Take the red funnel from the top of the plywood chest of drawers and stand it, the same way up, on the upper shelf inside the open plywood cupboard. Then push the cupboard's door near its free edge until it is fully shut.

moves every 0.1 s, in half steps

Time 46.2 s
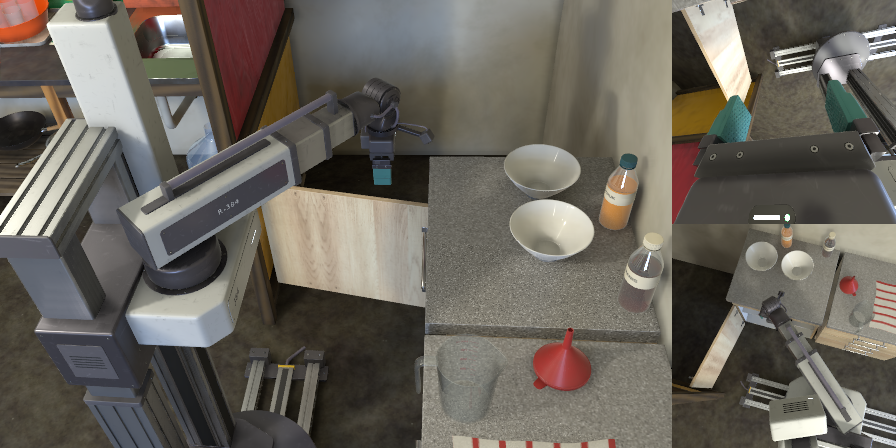C543 R509745556500600500488500401094e490696540

R500500500500500500496
R512500486497502495500
R532500464492508487491
R551498443489512478500
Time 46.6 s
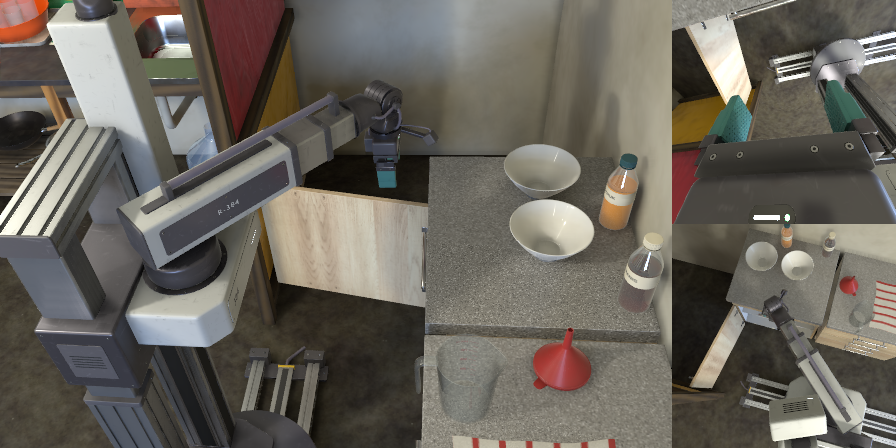C543 R513745552506600496485497401088e491696538

R564494427486514472488
R569490419484514469500
R571486416483516467496
R572482414483516467500
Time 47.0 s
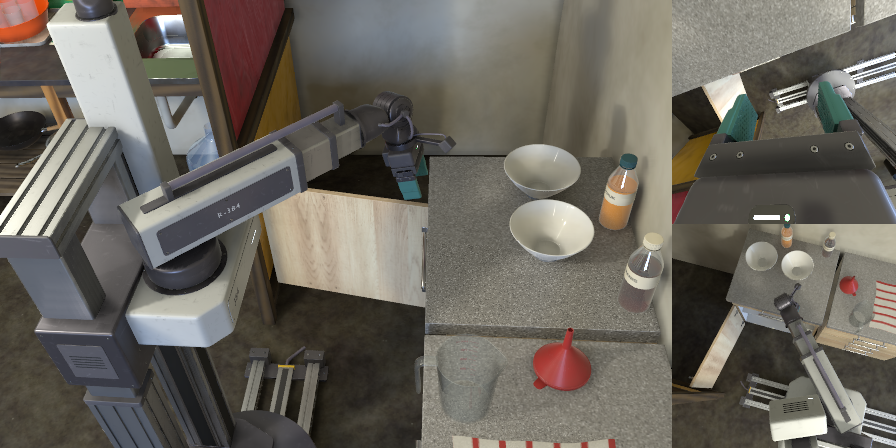C543 R527743535526595484473492404076e494696529

R571478416483516467495
R569474415483516467500
R569470415483516467496
R570466413483518465500
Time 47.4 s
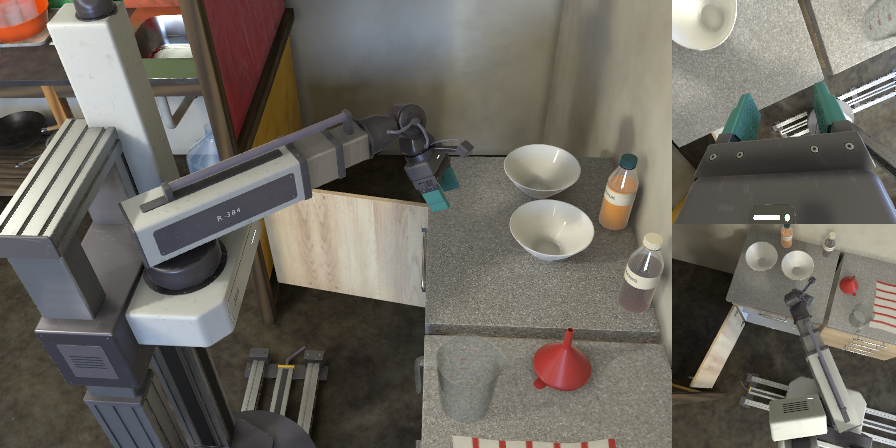C543 R540738520542587472462489408067e498696521

R572462414483518465495
R570460413483516467500
R568458413483516467496
R568456411483516467500
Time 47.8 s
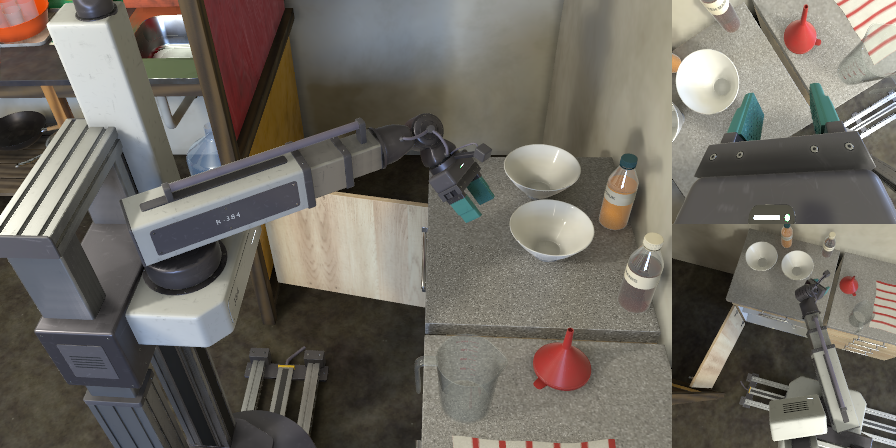C543 R556730499557569455447490416058e505696512

R568452413483516467500
R568450413481516467500
R565450415483516467500
R564448413483516467500
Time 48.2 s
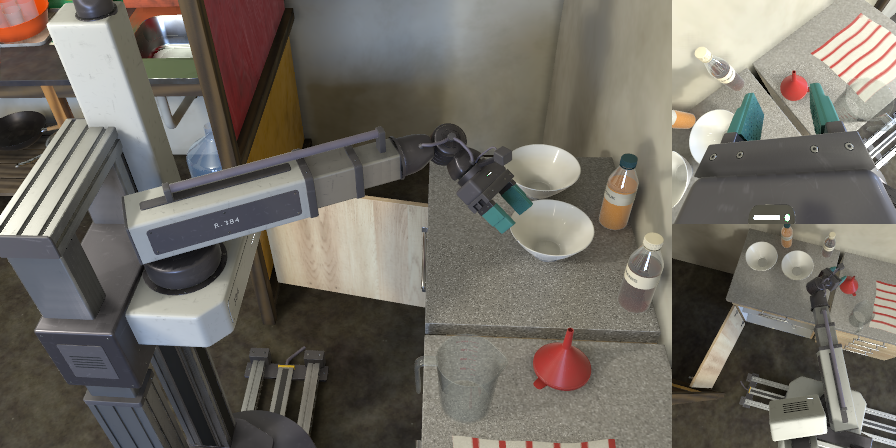C543 R570720482564549442436494424058e514696504

R561448414483516467500
R556452423484514471500
R546458436487512476500
R529470458491508482500
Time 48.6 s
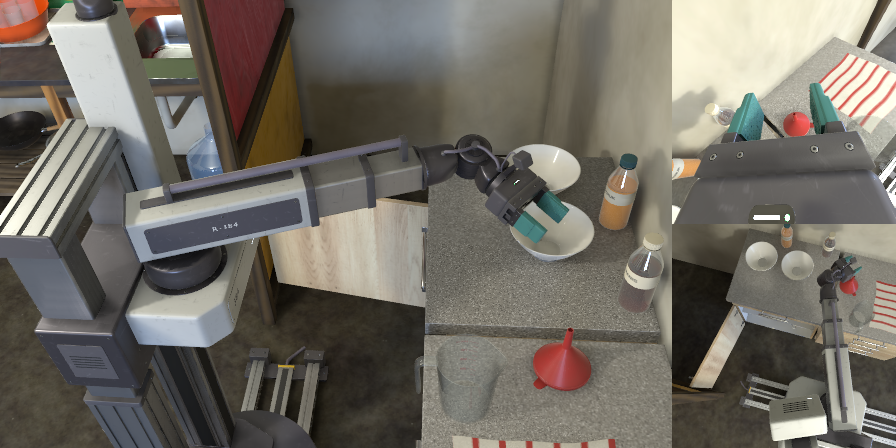C543 R580712468566533432429499430058e524696496

R513484482
R503494496
hold
hold
R500502500
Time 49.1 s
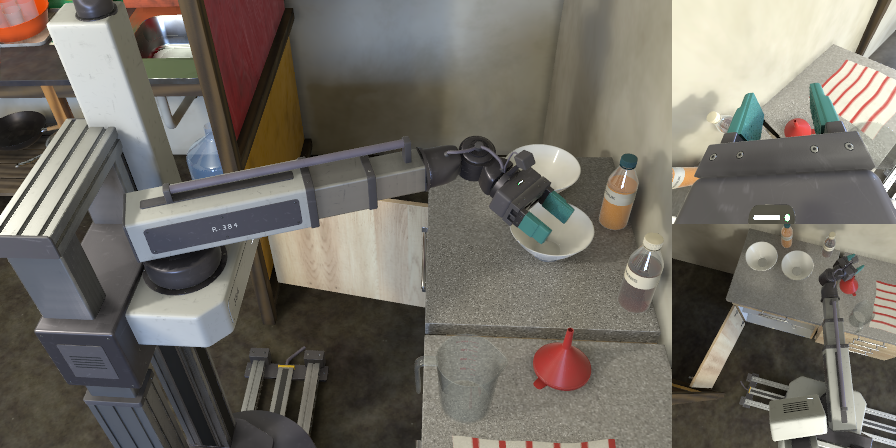C543 R582710466566529431427500431058e525696494

R500508500e500510500
R500518500e500518500
R500528500e502528500
R500538500e502538500
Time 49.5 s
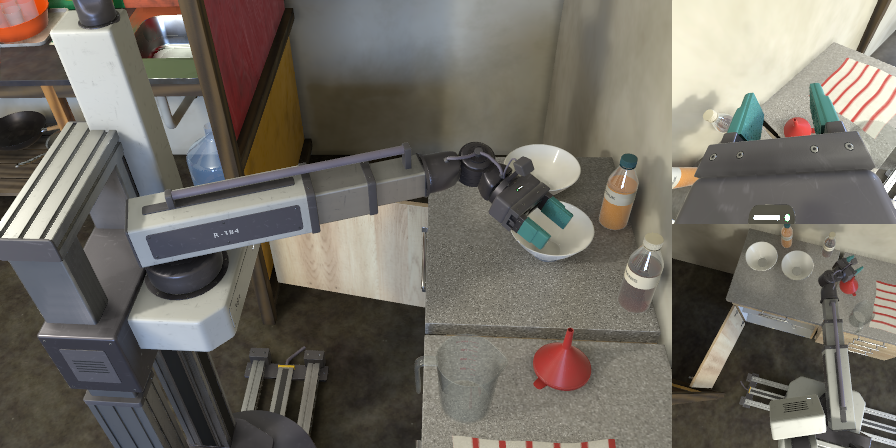C543 R582715466566529431427500431058e525700494

R500546500e502542500
R500554500e502546500
R500560500e502546498
R500558500e502546500
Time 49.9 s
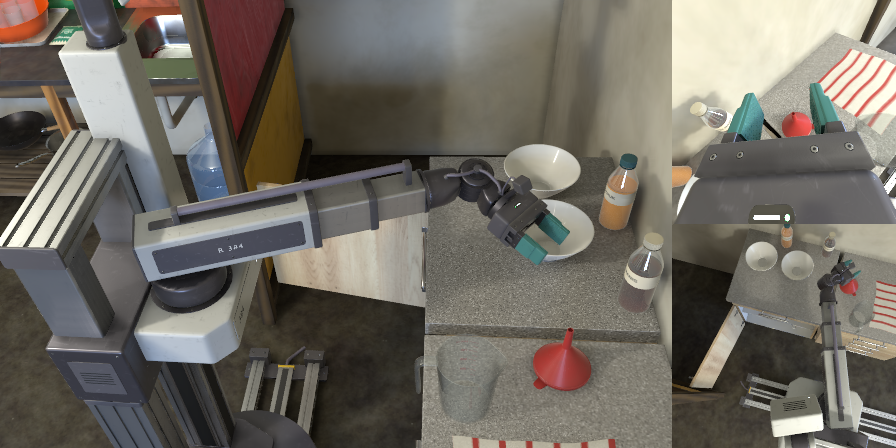C543 R582726466565531431427500431058e525709494

R500556500e502546500
R500552500e502546500
R500552500e502546500
R500550500e502546500
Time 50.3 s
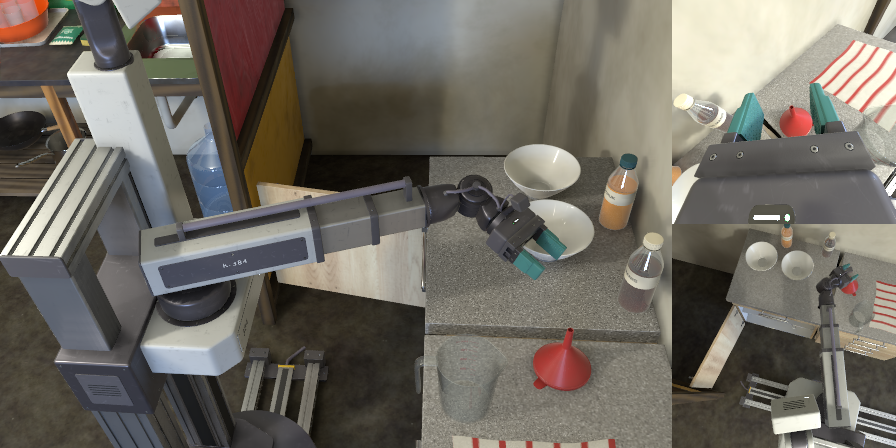C543 R582735466565531431427500431058e525719494

R500552500e502546500
R500556500e502546500
R500554500e502546500
R500554500e502546500
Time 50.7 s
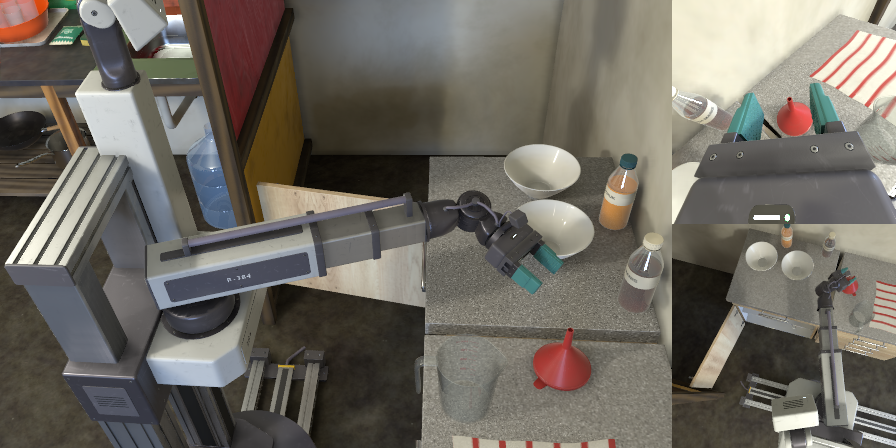C543 R582744466565531431427500431058e525729494

R500554500e502546500
R500552500e502546500
R500550500e502546500
R500552500e502546500
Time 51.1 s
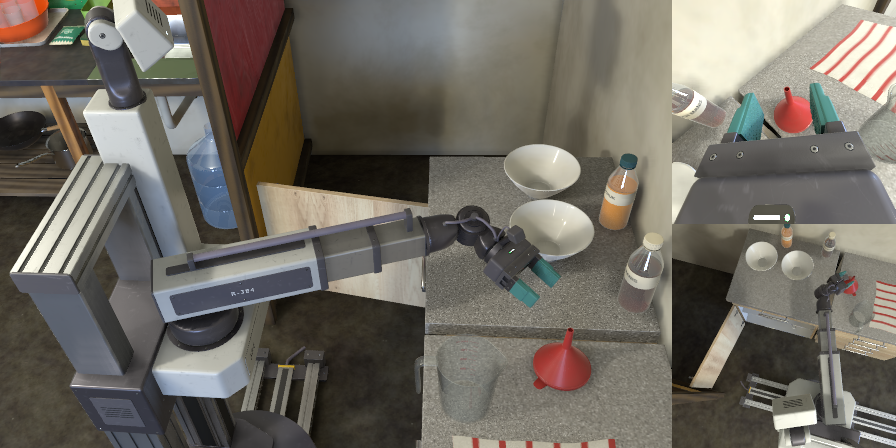C543 R582755466565531431427500431058e525739494

R500554500e502546500
R500554500e502546500
R500552500e502546500
R500552500e502546500
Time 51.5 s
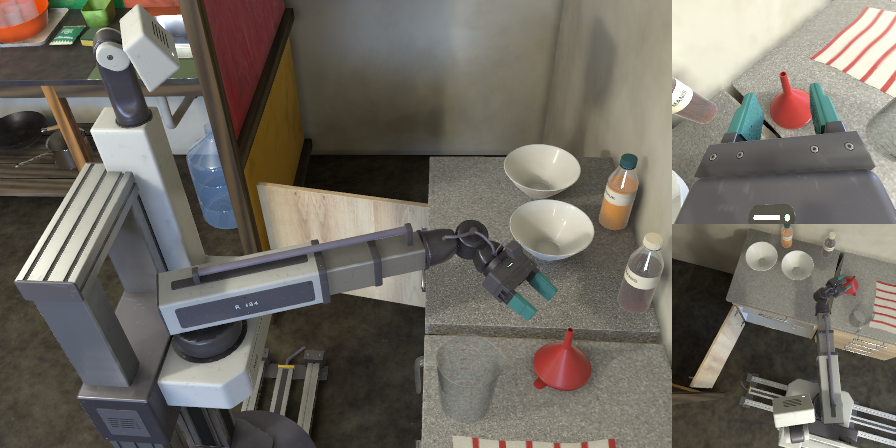C543 R582765466565531431427500431058e525749494

R500552500e502546500
R500552500e502546500
R500546500e500546502
R500536500e500542502
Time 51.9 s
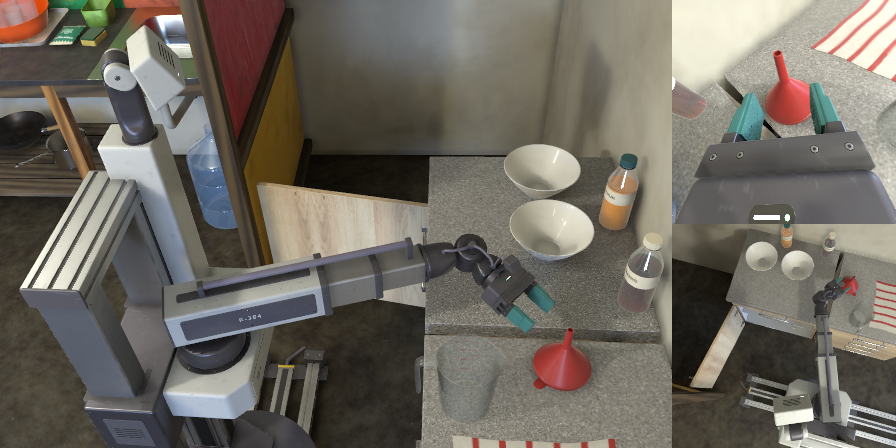C543 R582775466566530431427500431058e525759494

R500526500e500530502
R500514500e502514502
hold
hold
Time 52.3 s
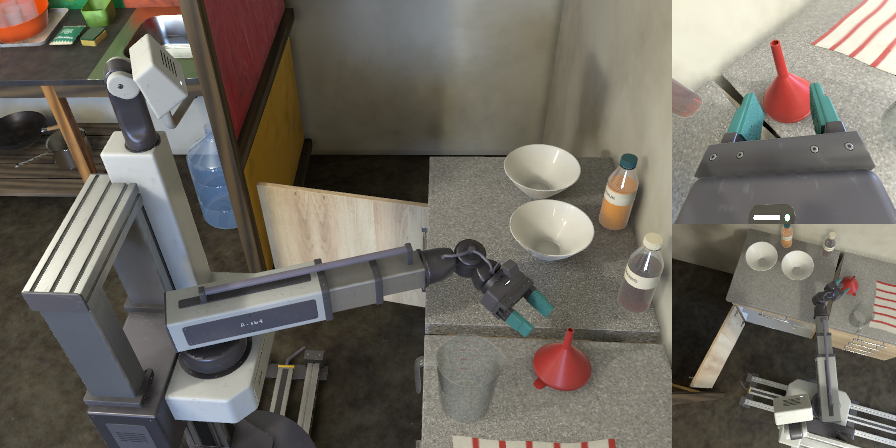C543 R582778466566529431427500431058e525763494

R519500481
R538500459
R553502443
R555500442500500500474
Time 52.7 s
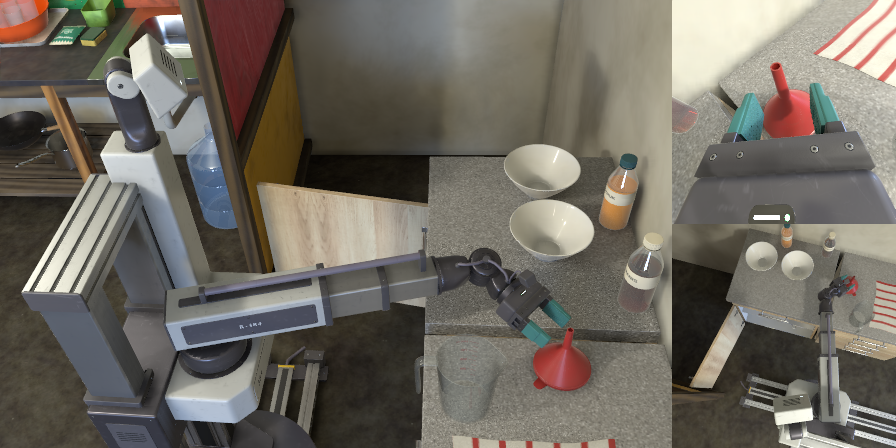C543 R590778457566529431427500431058e532763489

R548500449
R536500461
R519500479
hold
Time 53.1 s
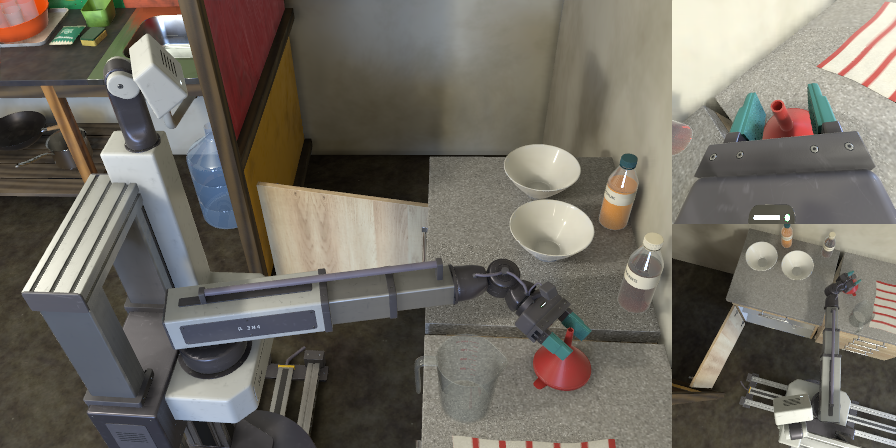C543 R597778450566529431427500431049e539763482

hold
R498500500500500500460
R500500500500500500464
hold
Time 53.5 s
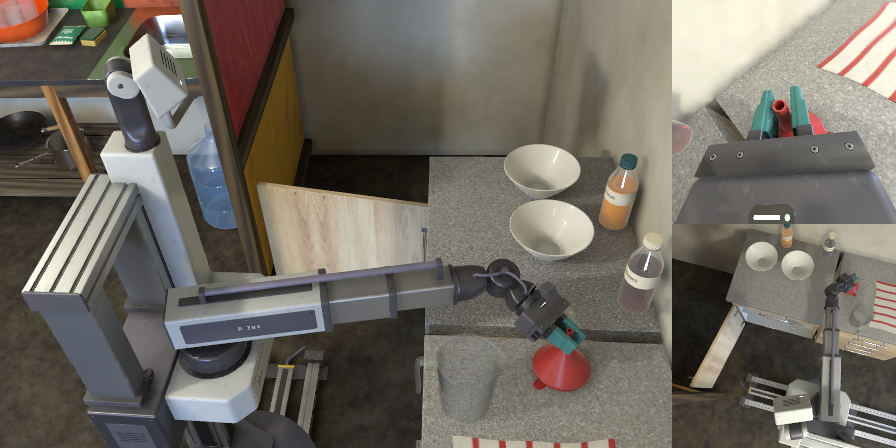C543 R596778450566529431428500431017e539763482

hold
R498498500498500498500
R498486502495500493500
R493474509488500488500
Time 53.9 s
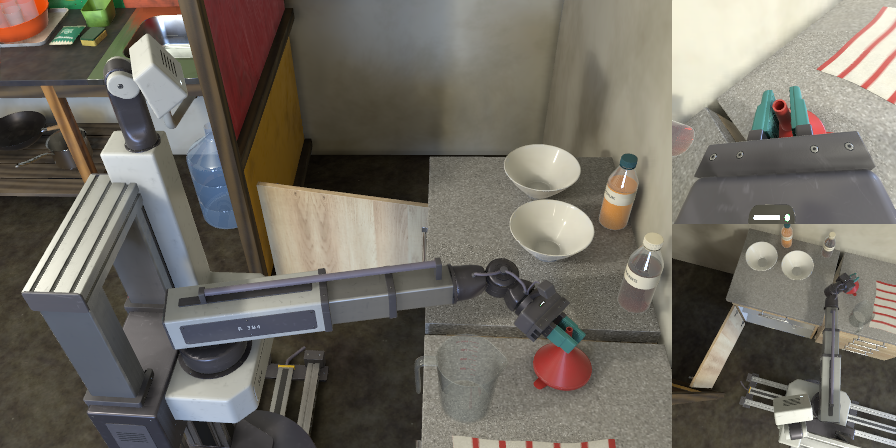C543 R596776450567526430427501431017e539763482

R476462523482500485500
R456458538482500483500
R433472553488500488500
R420488563495498495500
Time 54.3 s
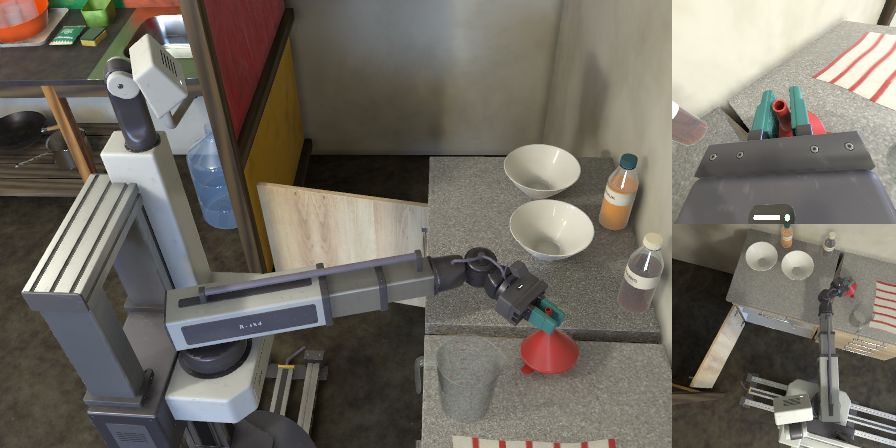C543 R586770459568513428428500431017e530763489

R413498566
R411502569500498502500
R413504568502498502500
R411504569
